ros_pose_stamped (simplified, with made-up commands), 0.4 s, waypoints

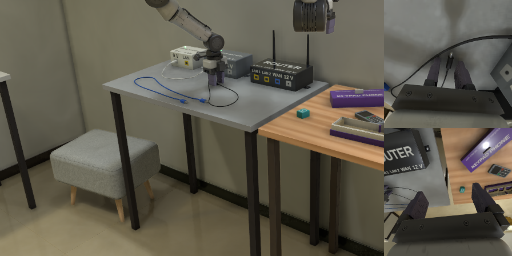R 274 -116 268, 0 0 -100, 0 -100 0, 94. L 181 312 19, 1 -1 -100, 99 -16 1, 33. Base. Camera -1382 -1096 741, 64 65 -40, 68 -73 -8
right_pose: {position: {x: 0.2744, y: -0.1157, z: 0.2678}, orientation: {x: 1.000, y: 0.000, z: 0.000, w: 0.000}}
right_gripper: {position: 0.0940}
left_pose: {position: {x: 0.1812, y: 0.3119, z: 0.0186}, orientation: {x: 0.760, y: 0.650, z: 0.000, w: 0.004}}
left_gripper: {position: 0.0325}
base: {forward: 0.0000, left: 0.0000, turn_left: 0.000}

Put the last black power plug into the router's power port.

right_pose: {position: {x: 0.2755, y: -0.1157, z: 0.2682}, orientation: {x: 1.000, y: 0.000, z: 0.000, w: 0.000}}
left_pose: {position: {x: 0.1823, y: 0.3120, z: 0.0140}, orientation: {x: 0.757, y: 0.653, z: -0.003, w: 0.000}}
left_gripper: {position: 0.0000}
base: {forward: 0.0001, left: -0.0002, turn_left: 0.000}
